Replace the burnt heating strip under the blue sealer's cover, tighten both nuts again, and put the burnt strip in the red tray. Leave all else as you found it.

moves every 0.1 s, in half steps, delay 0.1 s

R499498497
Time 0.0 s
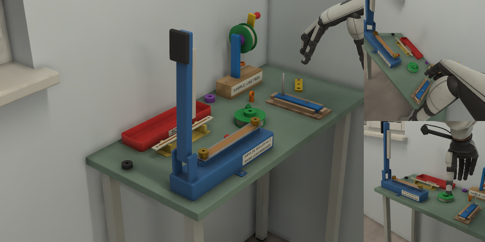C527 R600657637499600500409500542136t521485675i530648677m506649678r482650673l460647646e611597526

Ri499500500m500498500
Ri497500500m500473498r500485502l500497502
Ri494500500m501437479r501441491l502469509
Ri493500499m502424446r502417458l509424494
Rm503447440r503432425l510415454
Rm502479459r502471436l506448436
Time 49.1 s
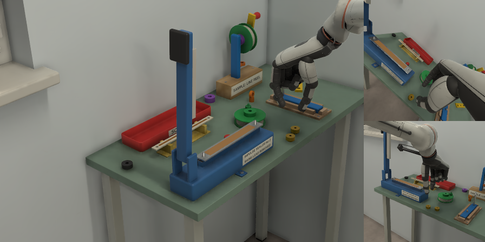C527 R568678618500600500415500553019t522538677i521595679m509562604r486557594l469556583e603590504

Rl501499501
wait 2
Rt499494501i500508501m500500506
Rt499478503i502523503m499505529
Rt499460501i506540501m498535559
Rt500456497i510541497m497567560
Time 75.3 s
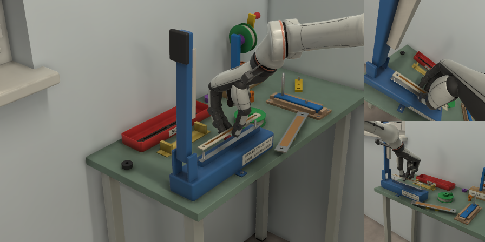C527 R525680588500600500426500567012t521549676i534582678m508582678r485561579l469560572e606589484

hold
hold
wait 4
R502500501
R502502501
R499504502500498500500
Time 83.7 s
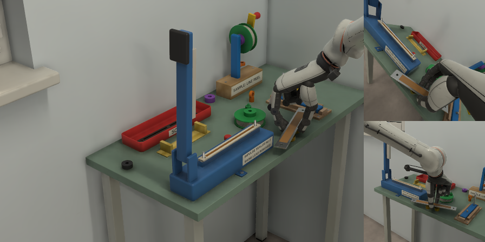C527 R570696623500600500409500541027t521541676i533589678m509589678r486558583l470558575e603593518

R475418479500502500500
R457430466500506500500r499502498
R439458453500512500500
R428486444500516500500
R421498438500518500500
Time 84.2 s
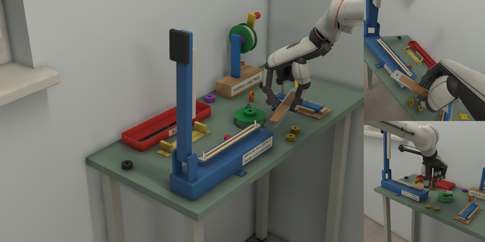C527 R559678614500600500412500547027t521541676i534589678m509589678r486560580l469560572e602589501

R421498438500516500500
R419498437499516502500
R422498439501514503500
R431498444501514503500
R442498452499514502500
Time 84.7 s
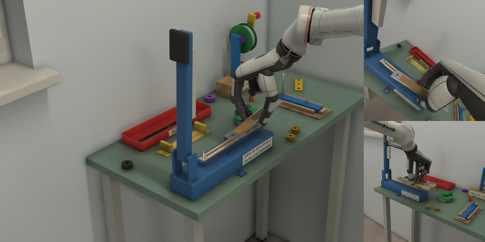C527 R537678598500600500420500560027t521541676i534589678m509589678r486560580l469560572e604588488

R456498465499512502500
R469500477500508500500
R474502480
R478504482501500503500
R485506486
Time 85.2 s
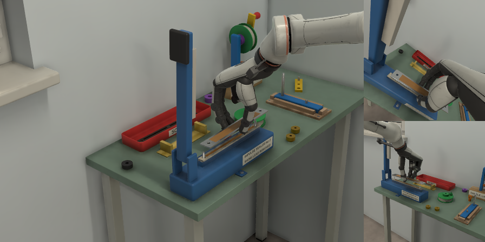C527 R528679590501600500425501567027t521541676i534589678m509589678r486560580l469560572e605589485

R492510491499500502500
R496508495
hold
hold
hold
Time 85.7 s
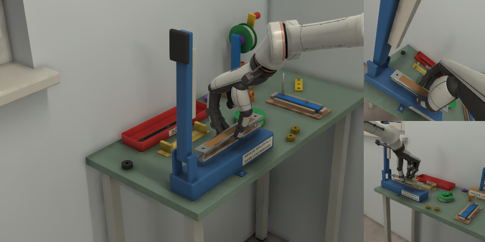C527 R525681588500600500425500566027t521541676i534589678m509589678r486560580l469560572e605589485

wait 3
Rt501521494r500501499
R502502501
R502504501
R502504501
R500504500
R500504500
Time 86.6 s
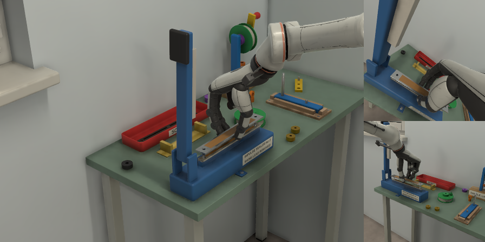C527 R525682588500600500425500566026t521541676i534589678m509589678r486561579l469560572e605589485

R501504498
R501504498
hold
R500502500
R500504500
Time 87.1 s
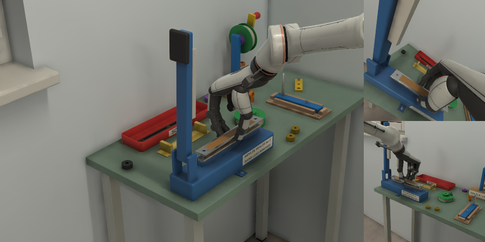C527 R525683588499600500425500566026t521541676i534589678m509589678r486561579l469560572e605589486

R500504500
R501506498
R503508499
R502510501
R500508500
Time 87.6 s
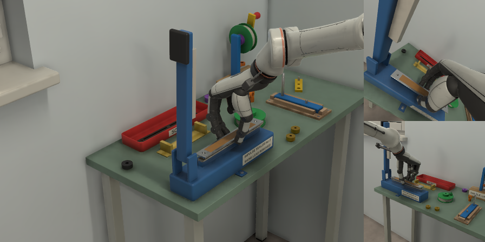C527 R525685588499600500425500567026t521541676i534589678m509589678r486561579l469560572e605588486

R500506500
hold
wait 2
R501500498t500511497i499495498m500495498
Rt499500500i500499500m500499500
R500500500t500499500i500501500m500501500
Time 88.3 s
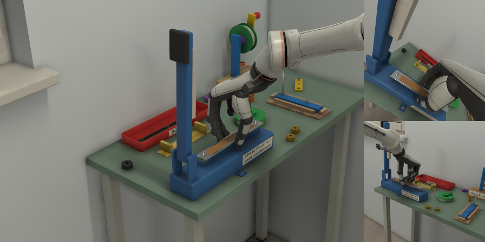C527 R525686588500600500425500567027t521541676i533589678m509589678r486561579l469560572e604588487

R500500500t500499500i500502500m500502500
Rt500499500i500502500m500502500
Rt500498500i500503500m500503500
Rt500494500i500507500m500507500r500498505l501498504
Rt501496500l500498504
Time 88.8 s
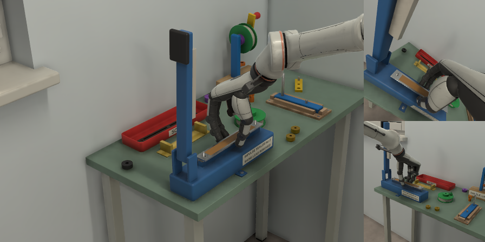C527 R525686588500600500425500566034t521538677i534593678m509593678r486561579l469559572e604588487

Rr500498510l501497508
Rr500499507l500499505
R501490498r500500505l500500504
R501476498r500500503l500500502
R500462500r500500503l501500502
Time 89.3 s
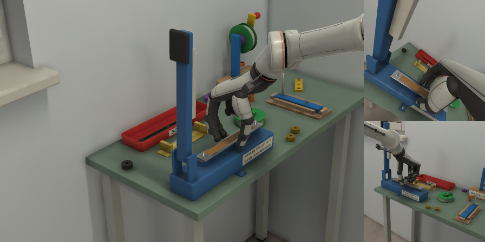C527 R525685588499600500425500566043t521534677i534598678m509598678r486558590l469557581e605589486

R500456500t500501500l501500502
R500462500r500499502l501500502
R502472501
R500486500l500499501
R500494500l500499501
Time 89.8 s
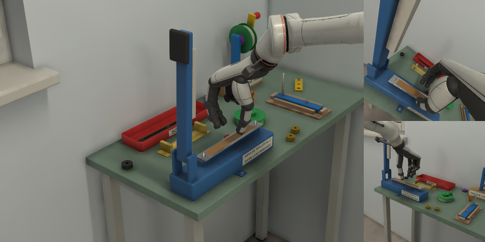C527 R525676588499600500425500567042t522535677i534598678m509598678r486557594l470556584e606589484

hold
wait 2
Rt499493501i499509502m499493496
Rt499478503i496526503m498475478
Rt500461501i495540500m499464451
Rt501459497i493537496m501476446
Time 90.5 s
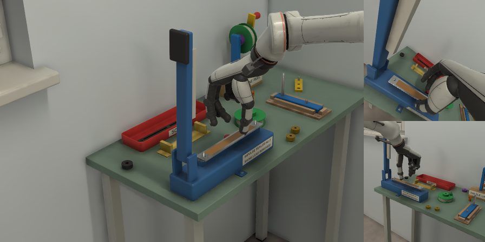C527 R525676588499600500425500566057t520520679i531618681m507579662r486557594l470555584e606589484

Rt501472496i492523495m502492456
hold
Rm500499490
Ri499500500
R503500502t500507501i499497501
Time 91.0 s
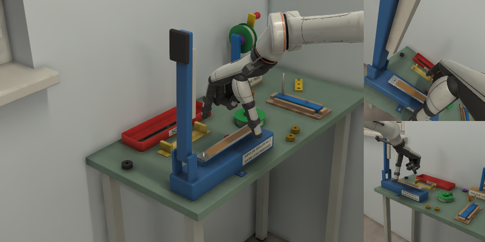C527 R525676588499600500425500566100t522484675i522649676m509562606r486557594l470555584e606589484

R510500506497500501500t500512502i499491502m500500499
R518500513t500513501i500489502
R523500516496498502500t500512500i500490501
R527500518495496504500t500510500i500489500
R534500522493496505500t500511500i500490500
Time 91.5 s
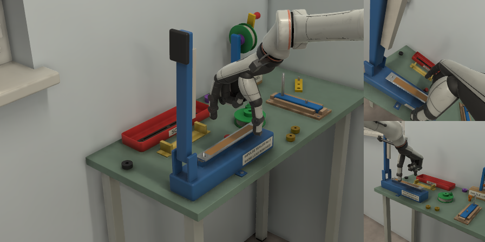C527 R530676592498600497424500565073t522503677i522633679m509562605r486557594l470555584e605589486

R539502528493496505500t500512500i500490500
R545502531493496505500t500511500i500490500
R546502532492496507500t500510500i500490500
R548502533492496507500t500509500i500490500
R550502534490494506500t500509500i500489500
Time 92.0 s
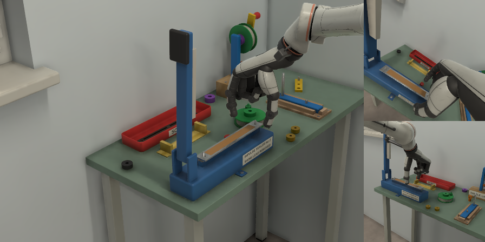C527 R542676600492599489421500562048t522520677i522616679m509562605r486557594l470555584e602589493

R550502534490494506500t500509500i500489500
R549504535491496504500t500499500i500498500
R550504534491496504500t500506499i500493499m500500498r500500498l501500499
R548502533492494507500t500501500i500496500m500501500r499500500l501500500
R543502530491494508500t500504500i500496500m500500501r500500501
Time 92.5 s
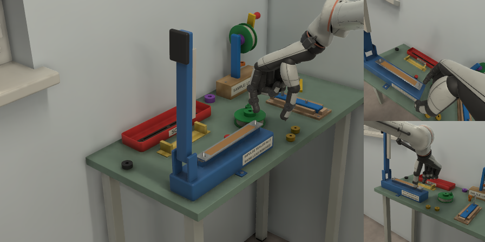C527 R554677608487597481419501558035t522527676i522605678m509562604r486557593l470555584e602590504

R538506527489494507500t500506499i500493499m501500500r500501500l500500499
R534510525489494507500t500515497i501484497m500500496r500500496l500500497
R534516522490496506500t499500500i499501500m500500501r500500501l500500501
R530528520495498501500r500500502l500500502
R525536517m500500503r500500502
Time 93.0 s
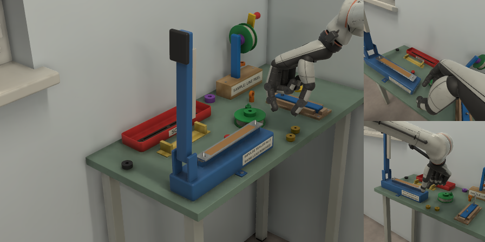C527 R564680615482594471416500554024t521535676i522598677m509562604r486557593l470555584e604594519

R521540512500500500500
R516540509
R510538506
R506534501
R503528499
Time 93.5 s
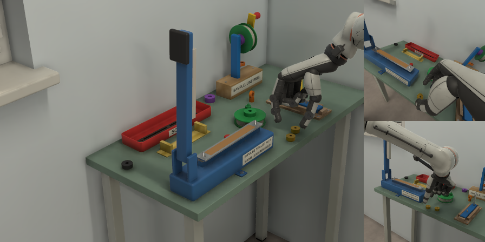C527 R568691618482594471416500553031t521530676i521603678m509562606r486557594l469555585e605597526

R501520498
R501516498
R499512497
hold
hold
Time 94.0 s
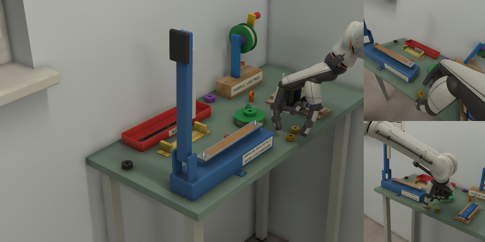C527 R569696618482594471416500554031t521530676i521603678m509562606r486557594l469555585e606598528

hold
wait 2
R500508500t500504500i500496500
R502516501500498500500t500505500i500495500
R503520499t500505500i500494500
R503518499t500504500i500494500
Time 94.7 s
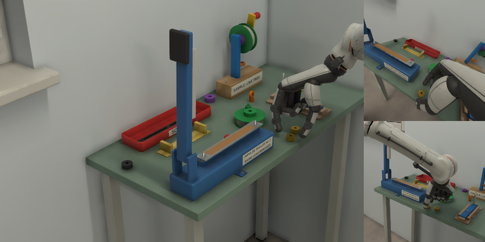C527 R569698618482594471415500553027t521533676i521600678m509561606r486557594l469555585e606598529

R501514498t500504500i500494500
R499506497t500504500i500494500
R499502497t500504500i500494500
Rt500504500i500494500
Rt500504500i500493500
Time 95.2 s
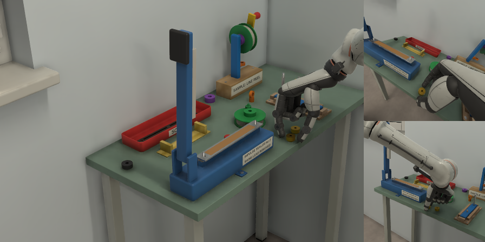C527 R569701618482594471415500553016t521539677i522592679m509561606r486557594l469555585e606599530

Rt500504500i500493499
Rt500504500i501493499
Rt500501500i500497499
Rt500504499i501494499m500500498r500500499l501500499
Rt501508497i502491497m500499495r500500496l501501496
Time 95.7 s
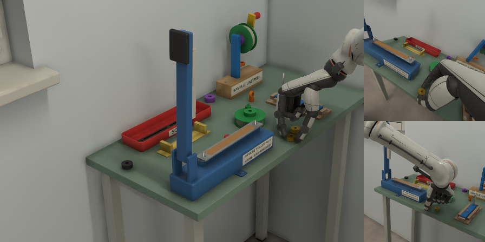C527 R569701618482594471415500553010t521543677i522586678m509562605r486557594l470555585e606599530

R499496497t501510497i502489497
R499480497m500500495r500500496l501501496
R498456499t500508498i500493498m500500495r500500496l501501496
R496428495t500505499i500496499r500500496
R489408491m500500496r500501496l500500497
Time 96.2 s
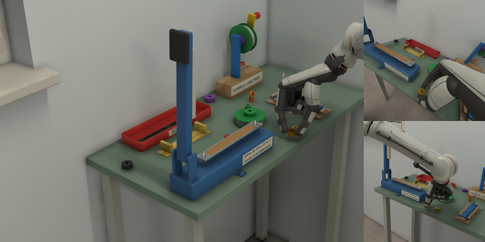C527 R568692618482594471415500553009t521543676i522585678m509561597r486557587l470557578e606597527

R474406478i501495499m500501497l500501498
R454420464t501507499i501493498m500501497r499502498l500501498
R433452447i501492498m500501497r499502498l500501498
R420482435t501509498m500501497r500501497l500501498
R412498428t501510497i501491497m500501497r500501497l500501498
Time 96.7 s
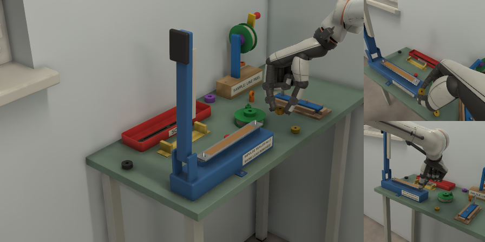C527 R557676608482594471415500553010t521543677i522585678m509563593r486559583l469558575e603593515

R416500430t501511497i501490497m500501497r500501497l500501498
R414498429r499502498
R413498431
R415498432
R415498432
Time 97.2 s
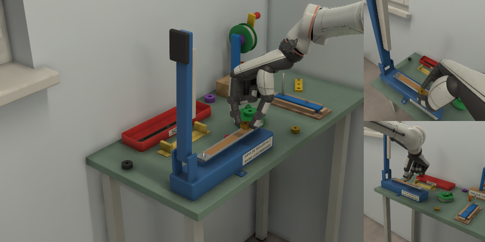C527 R533676589483594471415501553010t521543676i522585678m510564590r485561580l469560573e601589500

R418498434
R427500442
R447500455
R461500468
R470500476
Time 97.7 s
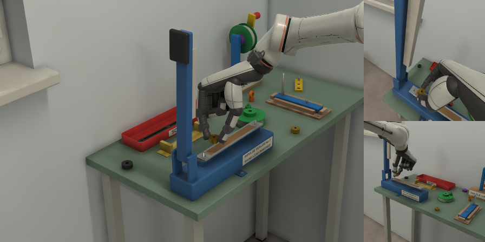C527 R513676573483594471415501553010t521543676i522585678m510564590r485561580l469560573e602589492

R474502480t501509498i501491497r500501499
R481506484t501506499i501494499
R487510490t501505499i501495499m500499502r500499501l501499501
R496508495t501505499m500499503r500499503l501498503
Rm500499504r500499503
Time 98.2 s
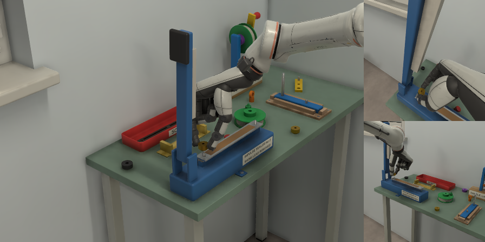C527 R508678570483594471415501553010t522543677i522586679m510563591r486560581l469558574e602589491

Rr500499502l501499502
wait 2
R500500500
R500504500
R500508500
R500508500
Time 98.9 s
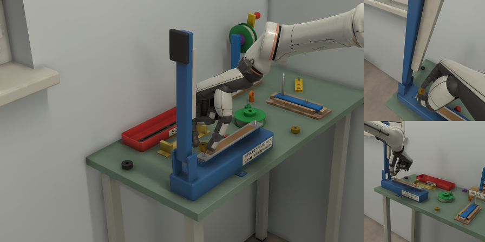C527 R508678570482594471415500553010t522543677i522585679m510563594r486559583l469557576e602589491

R502506501
R502506501
R500508500
R500508500502500501500
R500506500
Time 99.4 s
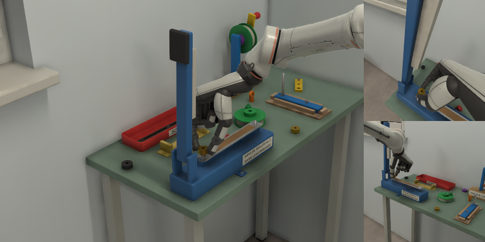C527 R508681570482594470415501553010t522543677i522585679m510563594r486559583l469557576e601589492

R500506500
R501506498m499500501r500500501l501500501
R500498500t500508498i500494498m499500500r500501500l501500500
Rt501509498m500501498r500501498l500501499
Rm500501497l500501498
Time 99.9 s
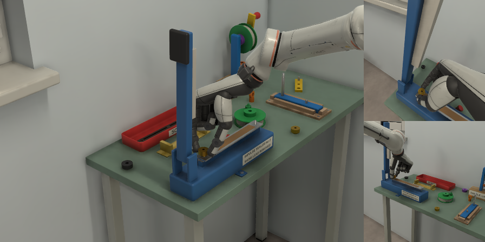C527 R508682570482594471415500553010t522542677i522584678m509563594r486559584l470557576e601589492

Ri501494498r500501497l500501498
hold
hold
R503500499500518500500t501507498i501496499m500500499
R504502498500534500500i500497499m500500501r500500501l501500501
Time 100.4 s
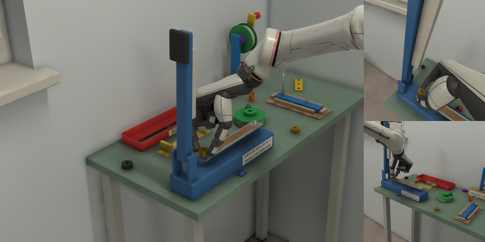C527 R508682570481594471416500554010t522542677i522584678m509564591r486560581l469559574e601589492

R505502496500538500500i500496499m500499502r500499502l501499502
R505504496500538500500i500495499
R504504498500538500500t501508498i501493498m500500499r499500500l501500500
R502502497501538498500t500509498i501492498r499501498l500501498
R502502497501536498500t500510498i501491497m500501498r499501497
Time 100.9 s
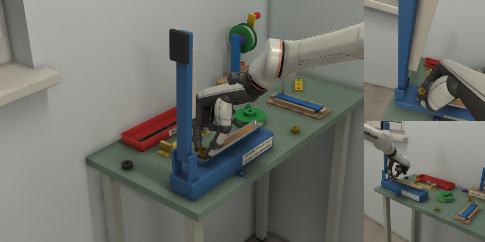C527 R509682570471594480444501583010t522543676i522585678m509563592r486560582l469558574e609589481

R502502497503532499500t501511497i502490497m500501498l500501498
R502502497503530499500r500501498
R502502497501528498500t501510498
R502502497501526498500i501491497m500500499
R501502498501518498500
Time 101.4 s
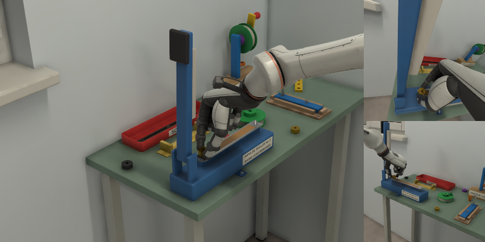C527 R509682569467594488467500594010t521543676i523584678m509564590r486561580l469559572e613590478

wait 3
R500500500t501505499i501495499
Rt501500500i500499500
Rt500499500i500501500
Rt500498500i500501500
Rt500498500i500502500
R500500500500498500500t500497500i500503500
